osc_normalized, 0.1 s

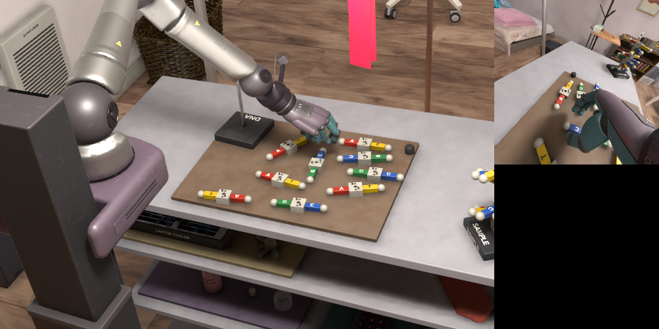R 580 -236 75, 31 2 -95, 6 -100 0, 41, tips 15 19 124, 24 75 125, 6 75 125, -10 40 66, -21 39 60. Base. Camera -837 -837 1176, 69 40 -60, 42 -90 -12

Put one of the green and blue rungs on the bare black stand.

[-0.079, -0.014, -0.020, -0.001, 0.001, 0.034, 0.15, 0.000, 0.000, 0.000, 0.000, 0.000, 0.000, 0.000, 0.000, 0.000, 0.000, 0.000, 0.000, 0.000, 0.000, 0.000, 0.000, 0.000, 0.000]
